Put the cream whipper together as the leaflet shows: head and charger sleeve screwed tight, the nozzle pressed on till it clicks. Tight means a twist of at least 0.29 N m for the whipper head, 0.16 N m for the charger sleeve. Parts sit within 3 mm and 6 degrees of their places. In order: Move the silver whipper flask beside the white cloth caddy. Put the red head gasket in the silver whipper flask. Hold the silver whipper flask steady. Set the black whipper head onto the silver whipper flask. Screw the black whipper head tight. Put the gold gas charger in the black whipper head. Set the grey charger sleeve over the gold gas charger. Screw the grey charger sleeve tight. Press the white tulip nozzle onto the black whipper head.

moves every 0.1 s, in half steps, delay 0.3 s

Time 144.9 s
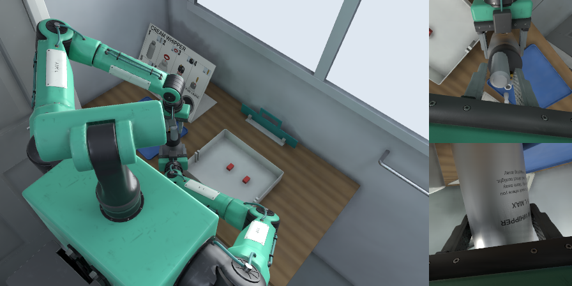C554 R478794456488530594401500488079e555745350 L483758448500600500401500514038e396670458

L500498498500578500500e504496501
L499498496500600500500
L499498496500610500500e504492501
L499498496500612500500
L500498498502614500500
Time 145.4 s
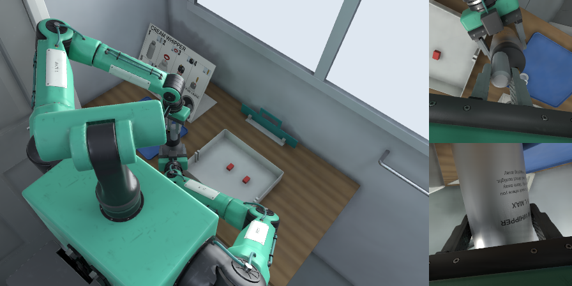C554 R478794456488531594401500488079e555745350 L483758448500600500416500554027e396670458

L500498498502614500500e504496501
L499498498500612500500
L499498498502612500500e504490501
L499498498502612500500
L500498498501612502500
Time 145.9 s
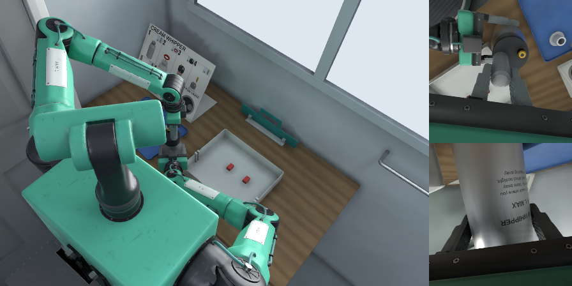C554 R478794456488531594401500488079e555745350 L483758448500600500502500600026e397669458

L500498498501612502500e508494502
L500498498502612500500
L499498498502612500500
L499498498502612500500e502492500
L500498500500612500500
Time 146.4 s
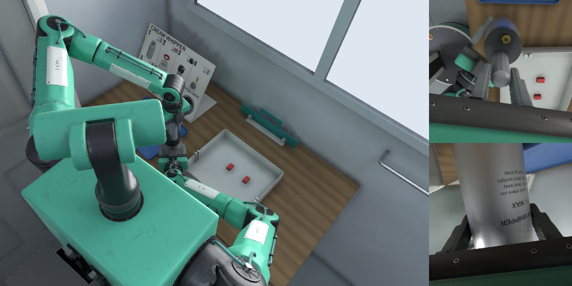C554 R478794456488531594401500488079e555745350 L483758448500600500581500559026e398667458

L500498498501614502500
L500498498501614502500e508496502
L500498498502610500500
L500498498500596500500
L500498498500578500500e504494501
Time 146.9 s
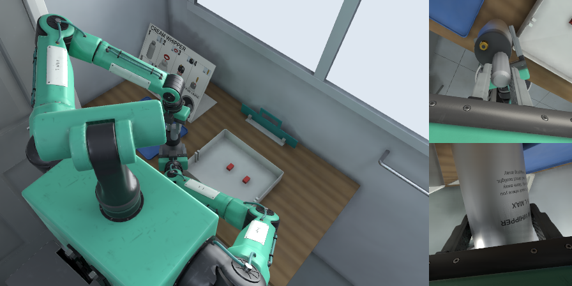C554 R478794456488531594401500488079e555745350 L483758448500600500588500452026e398666458

L500498498502560500500
L500498498502544500500
L500498498502528500500
L500498498502514500500
L500498498502508500500
